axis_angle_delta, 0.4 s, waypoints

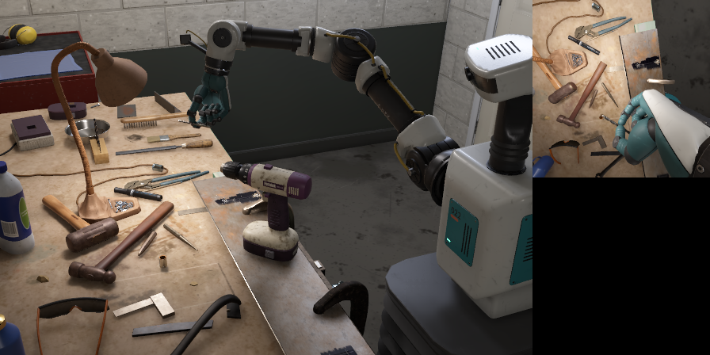R 467 -532 1210, 64 46 -61, -41 -47 -78, 0, tips 18 37 106, 20 52 108, 6 45 62, -10 42 56, -22 41 51. Camera 765 757 1800, -31 -82 -48, -94 35 1

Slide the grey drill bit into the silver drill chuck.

position: 0.1 0.0 -9.5; thumb: 0.0 0.4 -0.2; index: 0.1 -0.4 -0.2; middle: 0.0 0.0 0.0; ring: 0.0 0.0 0.0; little: 0.0 0.0 0.0
